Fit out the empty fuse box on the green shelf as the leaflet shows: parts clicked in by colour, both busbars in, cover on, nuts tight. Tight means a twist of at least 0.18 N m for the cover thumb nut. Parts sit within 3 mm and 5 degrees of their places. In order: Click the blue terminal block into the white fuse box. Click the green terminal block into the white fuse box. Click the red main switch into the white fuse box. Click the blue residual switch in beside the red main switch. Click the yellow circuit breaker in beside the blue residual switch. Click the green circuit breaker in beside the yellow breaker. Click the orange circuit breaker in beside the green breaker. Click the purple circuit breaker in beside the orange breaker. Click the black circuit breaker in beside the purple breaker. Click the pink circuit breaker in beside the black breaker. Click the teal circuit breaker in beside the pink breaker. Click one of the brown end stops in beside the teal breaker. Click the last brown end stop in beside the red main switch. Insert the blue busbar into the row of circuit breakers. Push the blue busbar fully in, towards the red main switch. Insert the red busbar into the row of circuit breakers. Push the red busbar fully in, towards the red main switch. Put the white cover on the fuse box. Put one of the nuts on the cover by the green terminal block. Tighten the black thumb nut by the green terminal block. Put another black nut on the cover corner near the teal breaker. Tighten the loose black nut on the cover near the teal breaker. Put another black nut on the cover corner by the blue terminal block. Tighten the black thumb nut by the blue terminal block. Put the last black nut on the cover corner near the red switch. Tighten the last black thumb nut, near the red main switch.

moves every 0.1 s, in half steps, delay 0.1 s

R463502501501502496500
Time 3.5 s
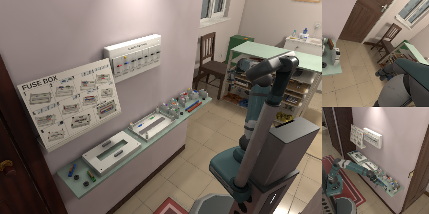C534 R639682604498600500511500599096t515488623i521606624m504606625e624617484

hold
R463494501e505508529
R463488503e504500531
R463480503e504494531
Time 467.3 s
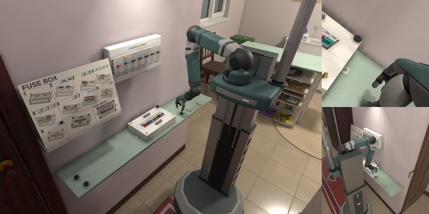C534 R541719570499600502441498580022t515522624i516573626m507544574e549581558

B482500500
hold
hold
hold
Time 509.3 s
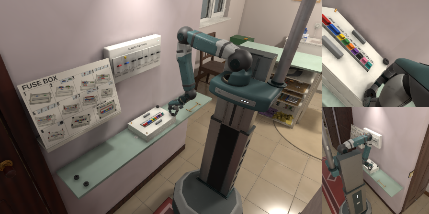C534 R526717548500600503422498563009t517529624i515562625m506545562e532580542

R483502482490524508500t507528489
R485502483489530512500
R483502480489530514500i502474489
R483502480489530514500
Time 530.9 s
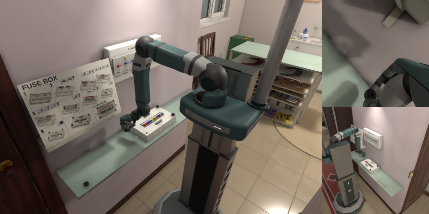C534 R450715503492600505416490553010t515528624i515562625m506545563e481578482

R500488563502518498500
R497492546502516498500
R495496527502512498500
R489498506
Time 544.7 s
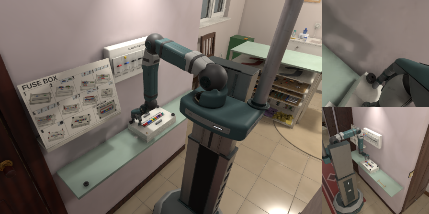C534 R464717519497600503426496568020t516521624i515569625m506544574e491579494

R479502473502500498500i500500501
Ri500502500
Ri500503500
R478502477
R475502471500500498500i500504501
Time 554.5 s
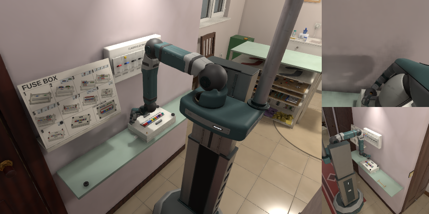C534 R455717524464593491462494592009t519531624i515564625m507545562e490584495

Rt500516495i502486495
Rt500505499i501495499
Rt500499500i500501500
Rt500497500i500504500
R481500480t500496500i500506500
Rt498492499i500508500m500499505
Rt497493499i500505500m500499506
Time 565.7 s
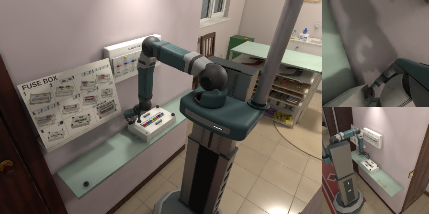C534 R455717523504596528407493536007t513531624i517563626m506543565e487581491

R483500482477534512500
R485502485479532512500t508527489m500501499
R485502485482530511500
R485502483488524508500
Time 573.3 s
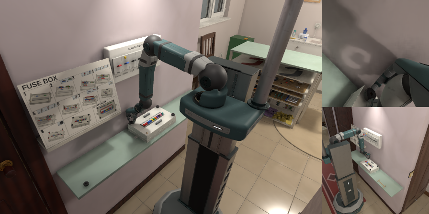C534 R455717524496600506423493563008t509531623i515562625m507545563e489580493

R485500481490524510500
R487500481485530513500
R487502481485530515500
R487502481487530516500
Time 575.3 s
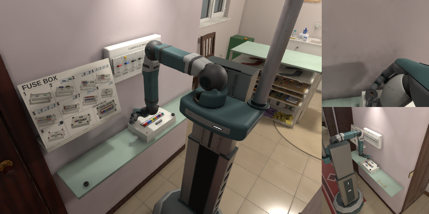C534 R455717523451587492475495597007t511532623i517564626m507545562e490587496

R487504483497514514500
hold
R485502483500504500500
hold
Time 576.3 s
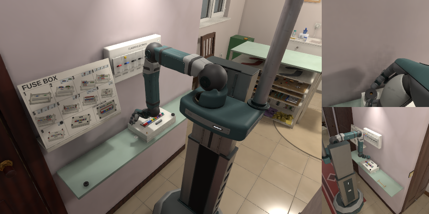C534 R456717523444582493482496598012t511530623i517568626m507545562e490590496

R481502482t504492501i499505499m500499506
Rt503495501m500500506
Ri499500500m500500506
Rm500500505
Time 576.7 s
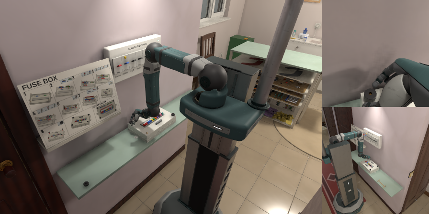C534 R456717524443582493482496598023t514521624i516573625m507544569e491590496

R480500478m500499504
R476484465503496496500
R469470447505490493500
R459476419506478489500
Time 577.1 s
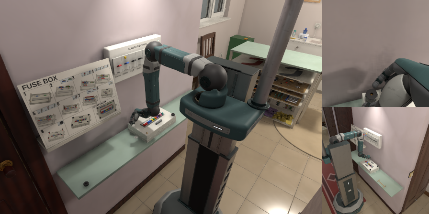C534 R455715522445583493480495598022t515521624i515573625m507543574e490588496

R451490395509470485500
R447500382511464484500
R446504378511462484500
R447504376511462484500
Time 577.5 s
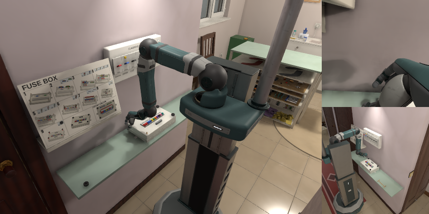C534 R450713505456589487457492590022t515521624i515573625m507543574e484583488

R449504374513460484500
R449506372513460486500
R451508372513460486500
R453508373515458487500
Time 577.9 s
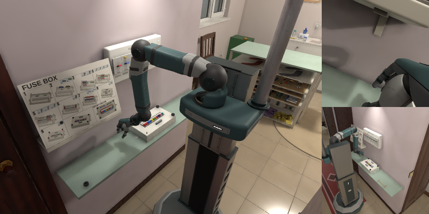C534 R443713484470594483431491572022t515521624i515573625m507543574e476581475

R453508373514458489500
R455508373514460489500
R458508372514460489500
R460508372514458490500
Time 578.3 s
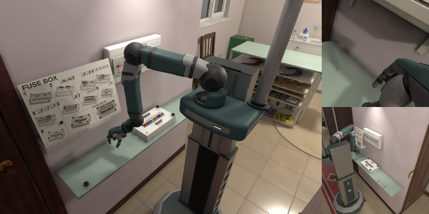C534 R436715464484598486412492546022t515521624i515573625m507543574e470580460

R462508372516458491500
R463510375516458493500
R463510375516460493500
R466508379514462492500
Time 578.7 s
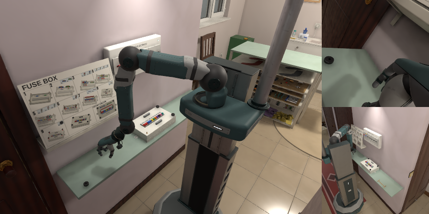C534 R428716444493600493401494516022t515521624i515573625m507543574e467580444

R470508390513466494500
R482506423509480498500
hold
hold
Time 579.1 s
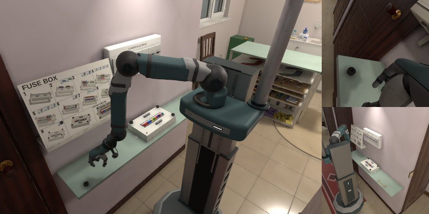C534 R424717429497600499400497495022t515521624i515573625m507543574e467581433

hold
B501500500
R498504477 B510500500
B525500500
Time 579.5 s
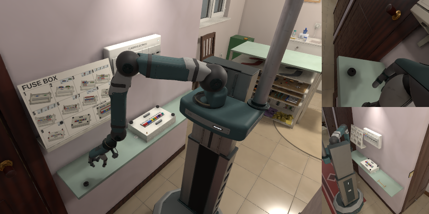C534 R424717429497600499400497495022t515521624i515573625m507543574e467581432

B538500500
B541500500
B537500500
B520500500
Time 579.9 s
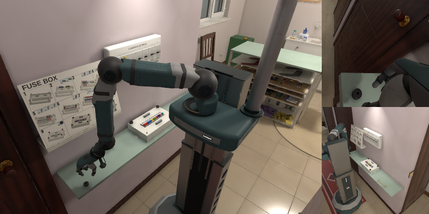C534 R411719414498600500400498496022t515521624i515573625m507543574e458580423

hold
hold
hold
hold
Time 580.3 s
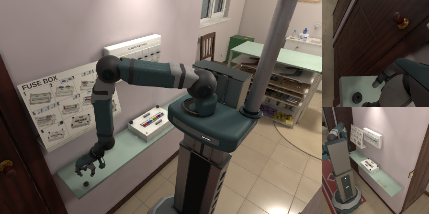C534 R413716415497600499400497496022t515521624i515573625m507543574e455580419

hold
hold
hold
hold
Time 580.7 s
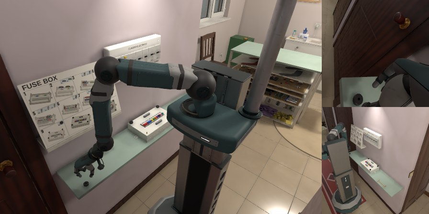C534 R412717414497600499400497496022t515521624i515573625m507543574e455580419

hold
hold
R496526501
R488552498500500498500
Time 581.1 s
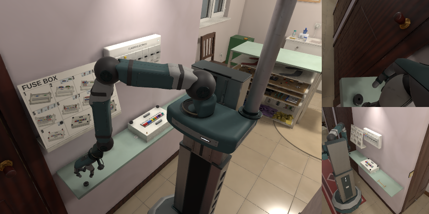C534 R411717413497600499400497496022t515521624i515573625m507543574e455580419

R487562495500498498500
R491556496
R498544500
R500534500
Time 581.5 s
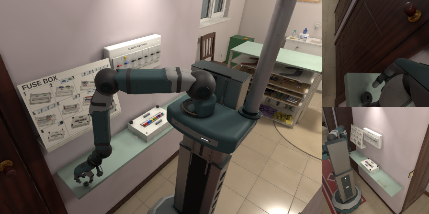C534 R409729413498600500400498495022t515521624i515573625m507543574e454591419

R500520500
hold
hold
R500502500
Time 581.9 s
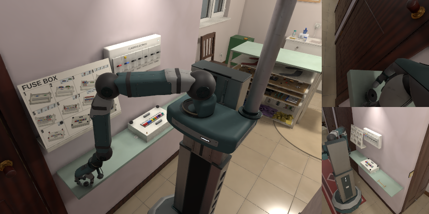C534 R409732413498600500400498495022t515521624i515573625m507543574e454595418

hold
R500504502
R501502504
R501502504
R500502502500500500500
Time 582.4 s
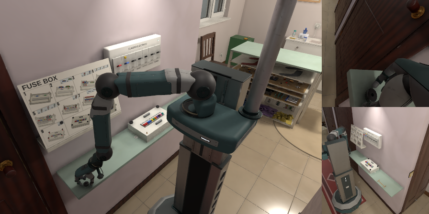C534 R409733413498600500400498495022t515521624i515573625m507543574e454595419

hold
hold
Rt501505500i500495500
hold
Rt500505500i500494500
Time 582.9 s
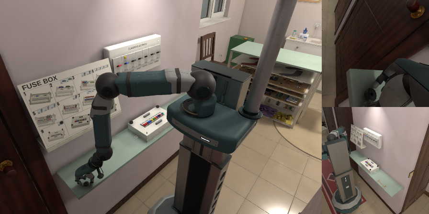C534 R409733413498600500400498496018t515523624i515570626m507543574e454595419

Rt500504500i500494500
Rt500504500i500494500
Rt500504500i500494500
Rt500503499i500496499
Rt501509498i502490497m500500498
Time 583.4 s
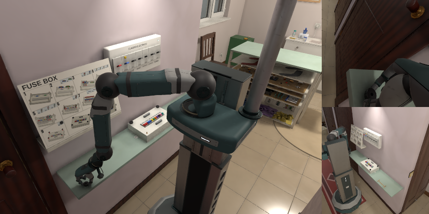C534 R409732413498600500400498496012t515527625i515565626m507543574e454595419

Rt501515495i502485494m500500497
Rt501516495m500500497
Rt501517495i502485495m500500497
Rm500500497
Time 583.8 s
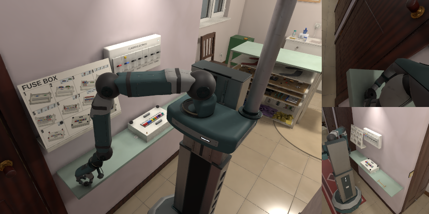C534 R409733413498600500400498496010t515528624i515562625m507543571e454595419

Rt503516496m500500497
Rm500500497
hold
Rm500500497
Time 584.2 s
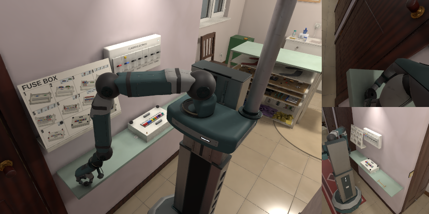C534 R409733413498600500400498496010t514528624i515563625m507543568e454595419

R503494505500502500500
R508480510
R523470527500506500500m500501498
R543470551500512500500
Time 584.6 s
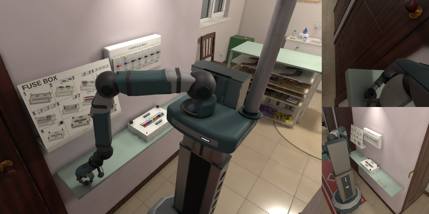C534 R410730414498600500400498496010t515529624i515563625m507543565e454593419

R560476571500516500500
R566478580500518500500
R567478584500520498500
R567480584500522498500
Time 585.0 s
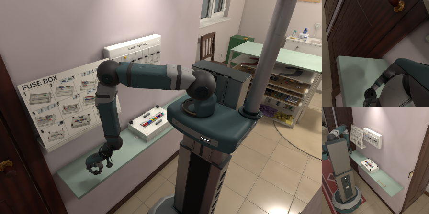C534 R421724427497600500400497507010t515529624i515563625m507544563e454586428

R569482585500522500500
R571482587502524500500
R570482589502526498500
R569482587500528498500
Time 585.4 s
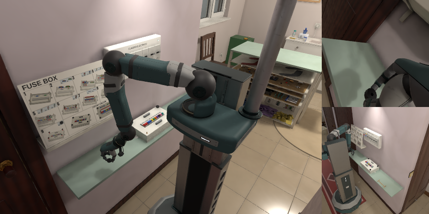C534 R436719444498600501403498524010t515529624i515563625m507544563e457581443

R569482587500528500500
R571482587502530500500
R573484587502530498500
R571482587500532498500
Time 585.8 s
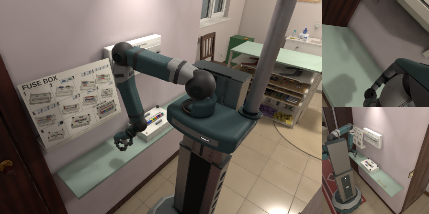C534 R451715461498600501410498543010t515529624i515563625m507544563e464578459

R569482585500532498500
R566484582502530498500
R551490563502522498500
R526496532
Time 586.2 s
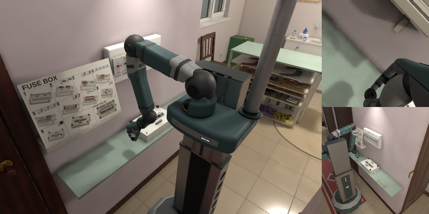C534 R465711478499600502422498562010t515529624i515563625m507544563e475574475

R508500510
hold
hold
hold
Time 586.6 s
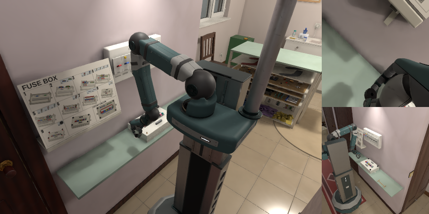C534 R468710482500600502425498566010t515529624i515563625m507544563e478573478

hold
R500504502500502500500
hold
hold
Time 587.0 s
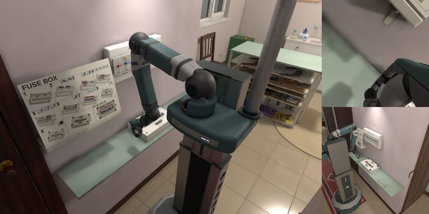C534 R468710482500600502425498566010t515529624i515563625m507544563e478573478

hold
hold
B495500500
B483500500
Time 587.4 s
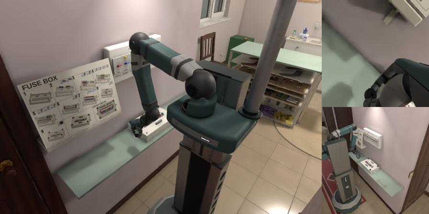C534 R468710483500600502425498566010t515529624i515563625m507544563e478573478

B468500500
B459500500
R504502503t503517496i502486496m500501499 B460500500
B471500500
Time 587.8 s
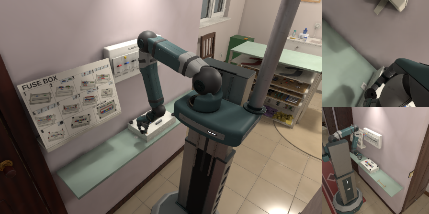C534 R479711494499600501425498566010t515529624i515563625m507544563e486573487

hold
hold
Rt503515495i503484495
hold
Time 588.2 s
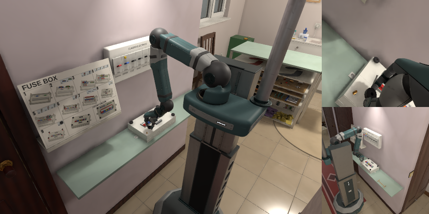C534 R486710502498600501425498566010t515530624i515564626m507545562e491574493

R474496468502502498500
R492496490
hold
hold
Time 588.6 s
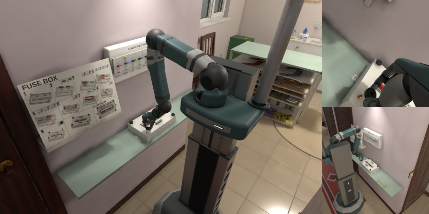C534 R484710500499600501425498566010t516530624i516564626m507545562e491573492

hold
hold
R485508481506498499500
R482512476510496500500
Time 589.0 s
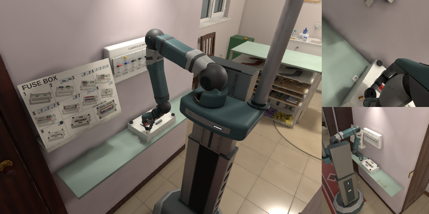C534 R484710500499600502425498566010t516530624i516564626m507545562e491573492

R479510473508496500500
R478504477
hold
hold
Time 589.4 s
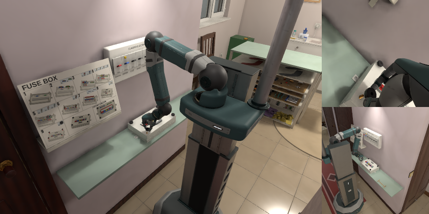C534 R484711500498600506423495563010t516530624i516564626m507545562e490576493

hold
hold
hold
hold
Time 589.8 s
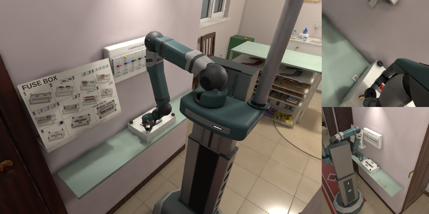C534 R484711499498600506423495563010t516530624i516564626m507545562e490576493

hold
R475508473502502500500
R474512468502502502500
R475514471
